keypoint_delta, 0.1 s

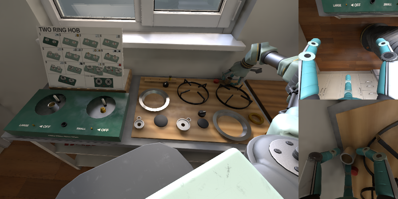R 501 520 624, 2 94 34, -67 27 -69, 48, tips 0 -32 147, 28 16 147, -28 16 146. L -503 273 119, 0 100 0, 90 0 43, 142, tips 0 82 147, 71 -41 147, -71 -41 147. Base. Head -25 49. Camera 559, 0 75 66, 100 0 0

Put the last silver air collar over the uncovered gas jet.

R500500500497501497503498503t500502500i498499500m502499500 L500500500 B500500500
